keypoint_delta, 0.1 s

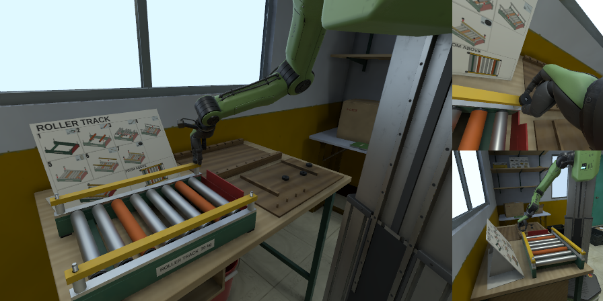R -92 319 784, 0 100 2, -29 -2 96, 13, tips 10 25 124, 18 63 125, 7 45 63, -10 43 55. Base. Camera 445, 1 34 94, 100 -4 0

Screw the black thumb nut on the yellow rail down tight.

R498500500501500496499500505t500498500i500503500m500499501r500499500
